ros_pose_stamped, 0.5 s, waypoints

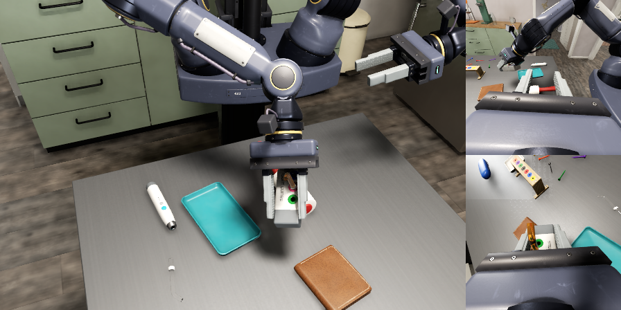R 672 -85 136, 70 -9 -71, -36 -90 -25, 43. L 468 118 265, 6 -97 -22, -100 -6 -2, 44. Camera 1110 -258 710, -71 13 -69, 17 99 1
right_pose: {position: {x: 0.6719, y: -0.0852, z: 0.1363}, orientation: {x: -0.897, y: 0.220, z: -0.380, w: 0.046}}
right_gripper: {position: 0.0433}
left_pose: {position: {x: 0.4677, y: 0.1179, z: 0.2647}, orientation: {x: 0.562, y: -0.540, z: 0.461, w: 0.424}}
left_gripper: {position: 0.0442}

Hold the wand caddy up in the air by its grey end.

right_pose: {position: {x: 0.6140, y: -0.0352, z: 0.1905}, orientation: {x: -0.921, y: 0.053, z: -0.279, w: 0.268}}
right_gripper: {position: 0.0337}
left_pose: {position: {x: 0.4913, y: 0.1156, z: 0.2653}, orientation: {x: 0.436, y: -0.573, z: 0.524, w: 0.455}}
